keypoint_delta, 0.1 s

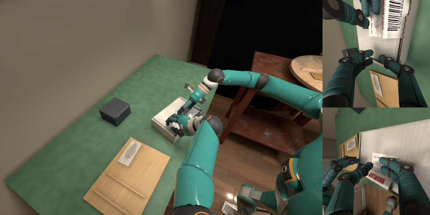R 108 545 480, -62 72 -30, 39 62 68, 15, tips 0 -16 145, 12 15 147, -12 17 147. L 62 552 404, -46 71 52, 48 70 -53, 12, tips 0 14 145, 12 -15 147, -12 -15 147. Base. Camera 641, 2 73 69, 100 -2 0

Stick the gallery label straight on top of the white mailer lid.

R487509510498497496502503503t500501499i500499499m500510503 L499508501510514489493491507t500517504i500500500m500501500 B500500500
